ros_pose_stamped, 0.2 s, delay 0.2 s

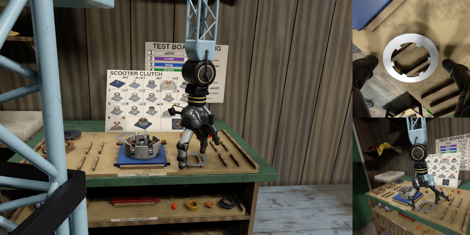R 534 -243 41, 1 0 -100, 92 -40 1, 115, tips 0 -71 176, 30 121 161, 0 68 178, -30 125 157. Camera -281 -303 405, 95 15 -28, 16 -99 4
pose: {position: {x: 0.5335, y: -0.2434, z: 0.0410}, orientation: {x: 0.837, y: 0.547, z: 0.003, w: 0.004}}
gripper: {position: 0.1155}
thumb: {thumb_x: 0.0000, thumb_y: -0.0712, thumb_z: 0.1757}
index: {index_x: 0.0303, index_y: 0.1207, index_z: 0.1606}
middle: {middle_x: 0.0000, middle_y: 0.0676, middle_z: 0.1784}
ring: {ring_x: -0.0303, ring_y: 0.1246, ring_z: 0.1569}

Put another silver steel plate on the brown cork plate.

pose: {position: {x: 0.5335, y: -0.2432, z: 0.0336}, orientation: {x: 0.837, y: 0.547, z: 0.006, w: 0.007}}
gripper: {position: 0.1108}
thumb: {thumb_x: 0.0000, thumb_y: -0.0684, thumb_z: 0.1762}
index: {index_x: 0.0303, index_y: 0.1245, index_z: 0.1572}
middle: {middle_x: 0.0000, middle_y: 0.0642, middle_z: 0.1789}
ring: {ring_x: -0.0303, ring_y: 0.1244, ring_z: 0.1576}
